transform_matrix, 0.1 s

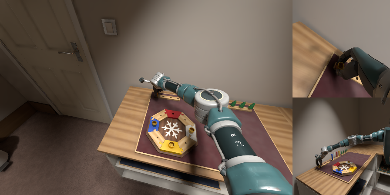R 767 -38 42, -1 0 -100, 99 -16 -1, 22, tips 15 28 124, 24 65 125, 6 65 126, -10 40 66, -22 39 59. Base. Camera 137 2 613, 72 4 -70, 5 -100 0
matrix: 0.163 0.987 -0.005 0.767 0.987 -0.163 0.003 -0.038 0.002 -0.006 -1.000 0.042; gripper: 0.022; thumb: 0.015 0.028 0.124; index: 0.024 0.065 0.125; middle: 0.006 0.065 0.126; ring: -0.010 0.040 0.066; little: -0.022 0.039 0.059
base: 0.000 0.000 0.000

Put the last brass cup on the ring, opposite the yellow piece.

matrix: 0.163 0.987 -0.005 0.766 0.987 -0.163 0.003 -0.038 0.002 -0.006 -1.000 0.041; gripper: 0.005; thumb: 0.017 0.051 0.116; index: 0.022 0.054 0.122; middle: 0.005 0.052 0.121; ring: -0.010 0.040 0.063; little: -0.021 0.040 0.056
